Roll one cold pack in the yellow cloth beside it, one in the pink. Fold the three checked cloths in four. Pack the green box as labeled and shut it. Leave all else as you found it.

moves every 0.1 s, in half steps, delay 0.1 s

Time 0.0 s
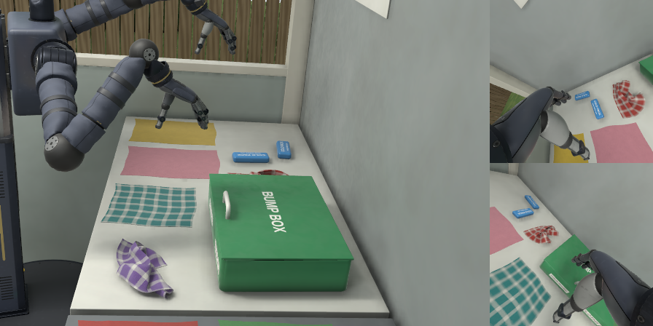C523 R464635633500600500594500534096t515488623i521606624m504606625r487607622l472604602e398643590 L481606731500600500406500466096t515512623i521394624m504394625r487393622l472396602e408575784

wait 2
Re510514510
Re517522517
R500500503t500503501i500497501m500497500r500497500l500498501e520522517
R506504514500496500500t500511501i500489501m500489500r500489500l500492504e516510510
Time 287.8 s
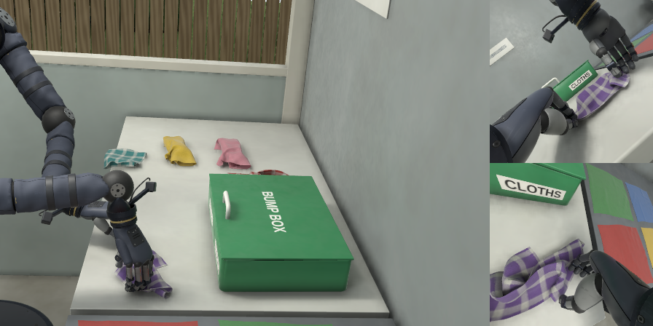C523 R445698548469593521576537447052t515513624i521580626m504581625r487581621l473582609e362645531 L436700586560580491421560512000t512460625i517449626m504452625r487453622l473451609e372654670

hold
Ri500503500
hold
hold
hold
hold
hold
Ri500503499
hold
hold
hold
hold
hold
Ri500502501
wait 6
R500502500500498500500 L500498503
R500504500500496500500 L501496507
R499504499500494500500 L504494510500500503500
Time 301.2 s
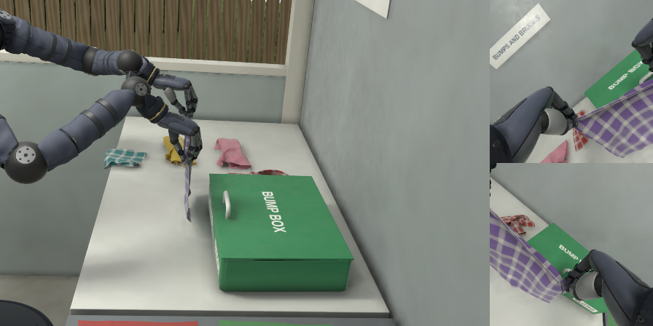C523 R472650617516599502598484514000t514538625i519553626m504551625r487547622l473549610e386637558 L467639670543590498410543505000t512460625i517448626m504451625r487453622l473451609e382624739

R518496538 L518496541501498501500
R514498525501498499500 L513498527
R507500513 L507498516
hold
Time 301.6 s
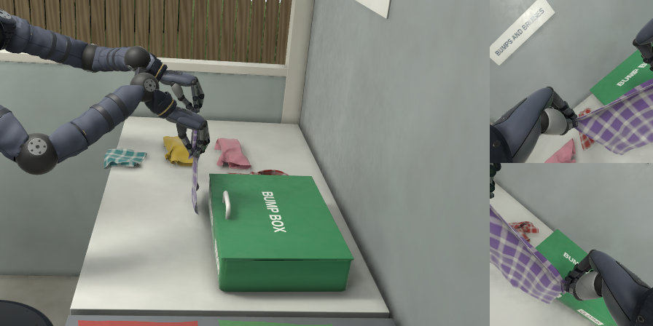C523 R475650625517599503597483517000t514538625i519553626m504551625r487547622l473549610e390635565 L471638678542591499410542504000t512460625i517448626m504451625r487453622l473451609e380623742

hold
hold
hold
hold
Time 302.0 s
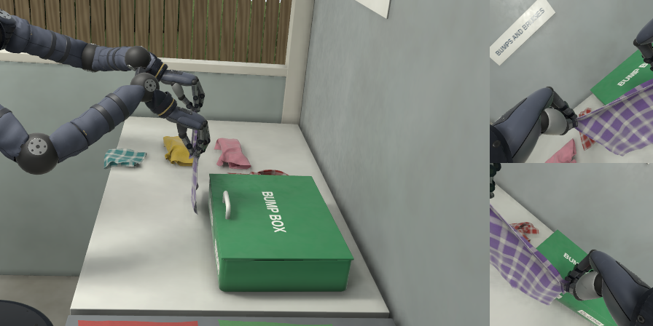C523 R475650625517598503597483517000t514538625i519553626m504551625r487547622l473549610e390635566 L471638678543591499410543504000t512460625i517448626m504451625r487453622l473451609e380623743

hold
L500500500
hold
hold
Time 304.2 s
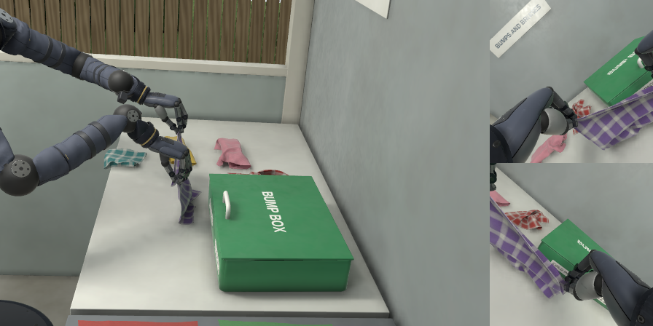C523 R463672626517598503597482517000t514538625i519553626m504551625r487547622l473549610e379648561 L458657678545589498411545503000t512460625i517448626m504451625r487453622l473451609e369632747

R456538496499500501500 L451544499500500497500
R460538497499500504500 L453544499501500496500
R465538496499500504500 L455546497501500496500e470518507
R465538496499500504500 L455546497499500496500
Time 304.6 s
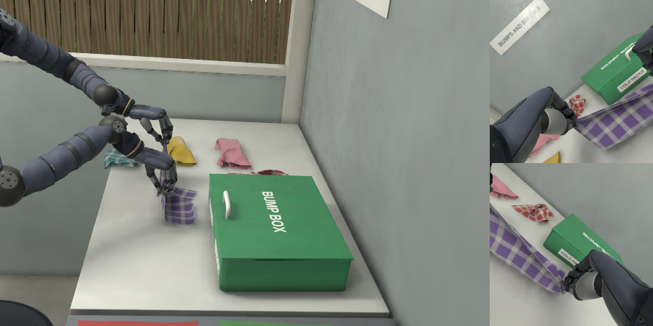C523 R454680625516599503597484517000t514538625i519553626m504551625r487547622l473549610e372653557 L448667677548588498412548503000t512460625i517448626m504451625r487453622l473451609e362638750

R465536496499500504500 L455544497499500496500
R466534497499500504500 L455544497500500494500
R466532497500500506500 L456542496
R469532497500500506500e484508487 L458540497500500497500
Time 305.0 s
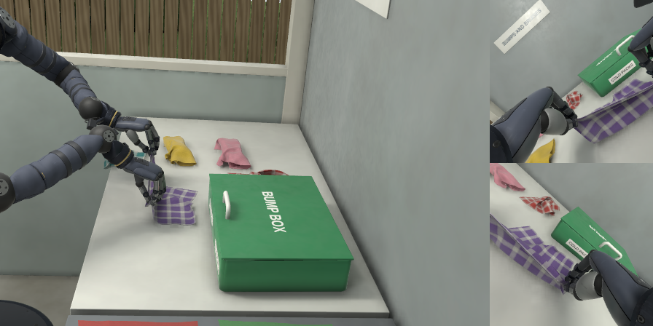C523 R446688624513599502598487517000t514538625i519553626m504551625r487547622l473549610e367657555 L438676677551586498414551503000t512460625i517448626m504451625r487453622l473451609e355642751

R472528497500500506500 L460538497500500494500
R473526499499500507500 L460538497
R475524497497500508500 L463538497499500496500e477512500
R477522497499502507500 L465536499500500494500
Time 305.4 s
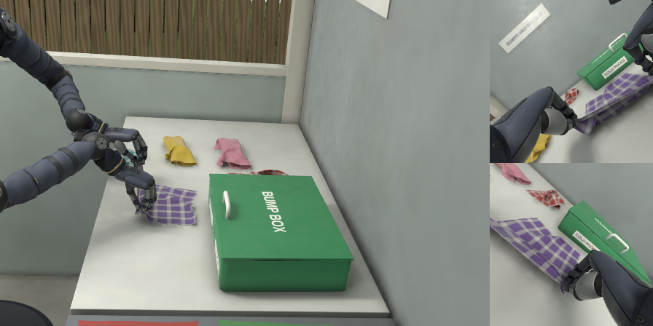C523 R440695624509600502598491516000t514538625i519553626m504551625r487547622l473549610e364658553 L430684676554584498416554503000t512460625i517449626m504451625r487453622l473451609e348646751

R480520497499502507500 L466534500500500494500
R482518499497502508500 L469530497
R487512499499502507500 L472528497500500497500
R492508500 L473526499501500496500
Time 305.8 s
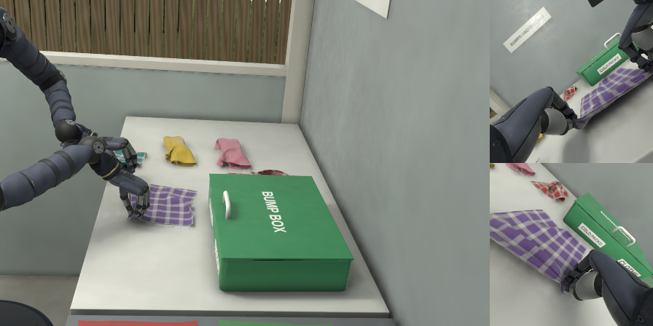C523 R435699623503600500599497515000t514538625i519553626m504551625r487547622l473549610e362660554 L423691676557582498418557503000t512460625i517449626m504451625r487453622l473451609e343649751

R493506499500500503500 L476524499
R494506500500500503500 L479520499500500497500
R496506501500502503500 L482518499500500497500
R496504501 L484516499500500497500
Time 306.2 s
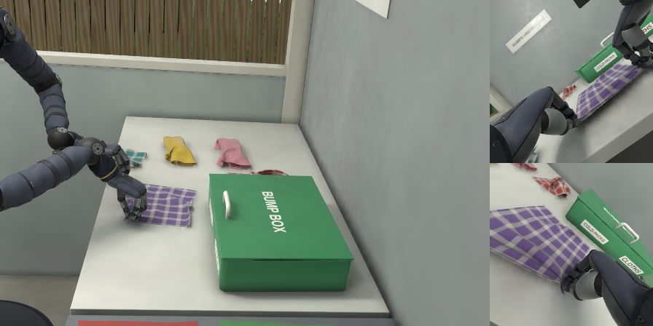C523 R433700623501600500599499515000t514538625i519553626m504551625r487547622l473549610e361660554 L417697675559581498419559503000t512460625i517449626m504451625r487453622l473451609e339651750

L489512500
L492506500499500499500
R500500500499500501500
L500502500
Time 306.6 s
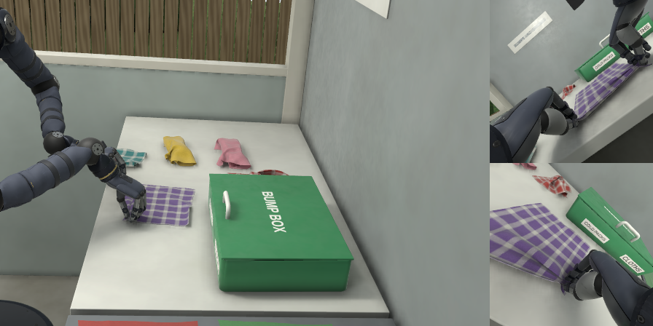C523 R433701623500600500599500514000t514538625i519553626m504551625r487547622l473549610e361660554 L415699675560580498420560503000t513460625i517449626m504452625r487453622l473451609e337652749

hold
L500500500
hold
hold
R500504500
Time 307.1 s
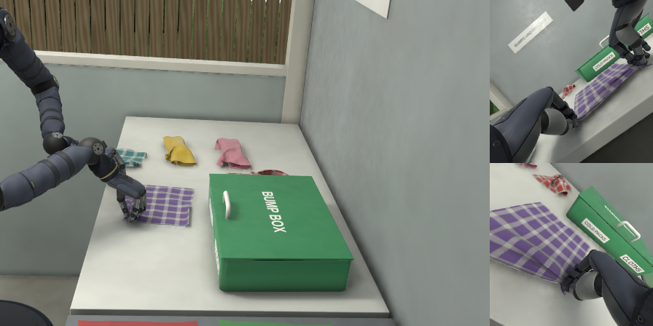C523 R433701623499600500599501514000t514538625i519553626m504551625r487547622l473549610e361660554 L415699675560580498420560503000t513460625i517449626m504452625r487453622l473451609e337652749

R500508500
hold
hold
hold
R497506500t503521492i501489496m500497498r500503501l499502500 L500500500t505477491i502514495m500504498r500499500l500498500
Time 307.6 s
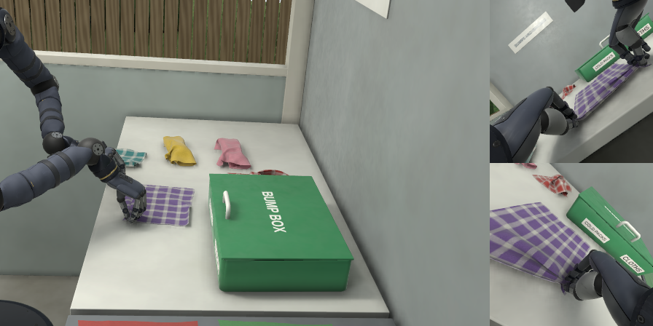C523 R433701623500600500599500514000t514538625i519552626m504551626r487547622l473549610e361660554 L415699675560580498420560503000t513460625i517449626m504452625r487453622l473451609e337652749

R493506499t502502498i502505500m500511500r499513502l496513502 Lt504489496i503505498m500497500r500493500l498493501
R490506499t501480500i501521501m500524501r499530501l497526502 L500498500t503503498i502494499m500489500r499485501l499490500
Rt501471500i500529499m500527500r500531500l501533499 L497498500t502508499i502491499m500487500r500489500l500488500
R493504499t500472500i500529498m500519500r501520499l503519499 L497496500t502509499i502487499m500489500r500491500
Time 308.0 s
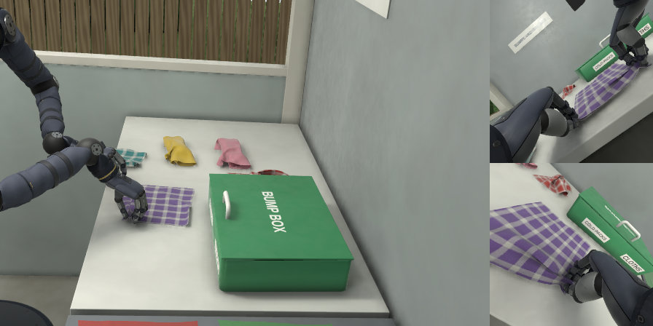C523 R432701623500600500599500514018t515531625i521561626m504566626r486567624l469567612e361661554 L415699675560580498420560503000t514461624i520447626m504445625r487443622l472444610e337652749

R492506497t500486499i500524496m500516498r501511498l502511498 Li502490500m500495500l500494500
R493504499i499516497m500511499l501505499 Lt500502500i501496500m500499500l500497500
R493502499i500503500m500510499 Li500501500
R493502499i500495502r500502500
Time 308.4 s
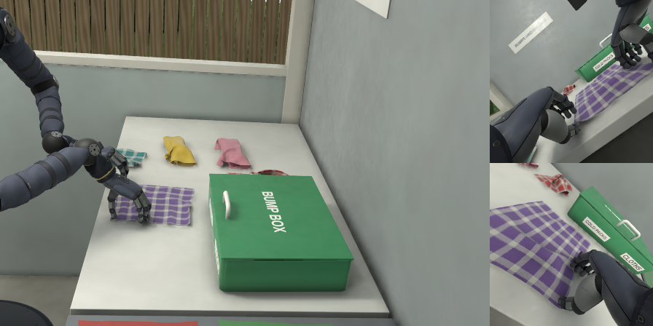C523 R431702623500600500599501514063t515511624i521591623m504586624r487583622l472585610e360661554 L414699675560580498420560503017t515469624i522436625m504438625r487438622l472436610e337652750

R493502499m501502500
R493502499i500495501m501500501
R493502499t500498500m500497501
R493502499t500506500i500497500m500499501r500497500l500497500
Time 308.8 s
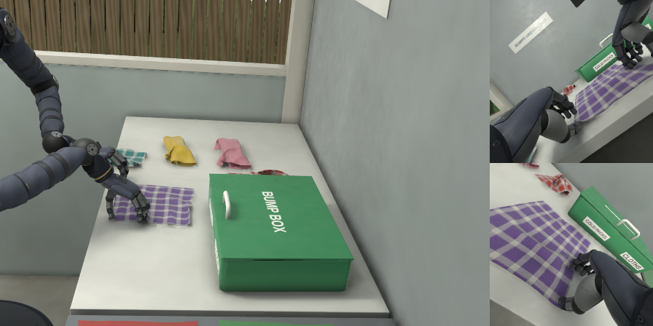C523 R429702623500600500599500514061t515511624i521585625m505589624r487584622l473586609e359661553 L414699675560580498420560503016t515469624i521438625m504438625r487438622l472436610e337652750

R493502499t500512499i500494500m500497500
R493502499t501518498i500492500m500496500
R492504500t500512499r500497500l500498500
R492502500t500505500i500495500m500496500r500495500l500496500
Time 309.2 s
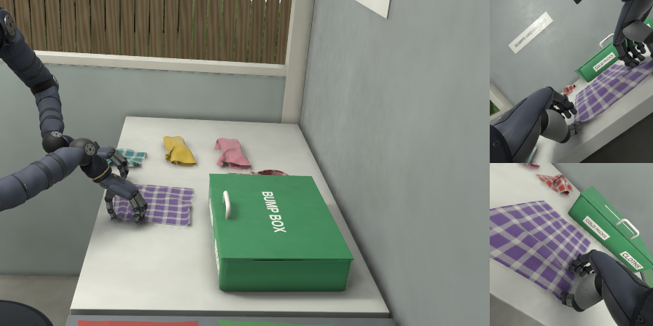C523 R428702623500600500599500514041t516526623i521578625m504584625r487581622l473583609e358661552 L414699675560580498420560503016t515469624i521438625m504438625r487438622l472436610e337652750

R493502499m500496501r500494500l500494500
R493502499t500498501r500495500
R493502499t500498501i500498500m500497500r500496500l500496500
R493504499r500497500l500497500
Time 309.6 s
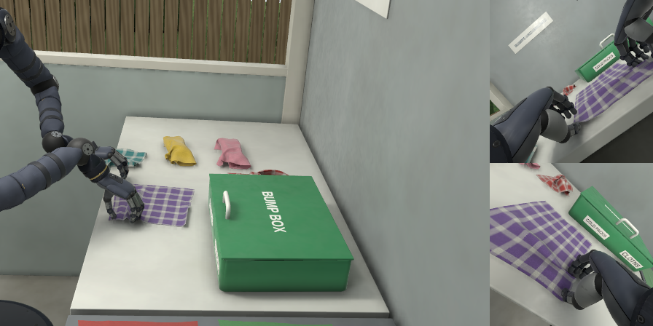C523 R426701623500600500599500514038t515525624i521576625m504580625r487575622l473577609e357662552 L414699675560580498420560503016t515469624i521438625m504438625r487438622l472436610e337652750

R493504499t500499500
Rt500498500m500499500r500498500l500498500
hold
hold
